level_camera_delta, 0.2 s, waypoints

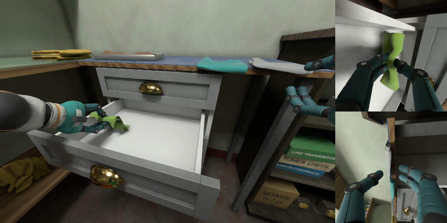R 297 63 258, 12 -7 99, 1 100 7, 34, tips 0 -26 145, 12 25 146, -12 25 146. L -235 233 366, 24 57 78, 17 -82 54, 1, tips 0 10 146, 12 -8 147, -12 -7 148. Base. Head 17 29. Camera 875, 0 48 88, 100 0 0

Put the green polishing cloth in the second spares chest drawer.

R500500500500500500501t500500500i500500500m500500500 L499504494491500502499t500483492i500513494m500514494 B500500500
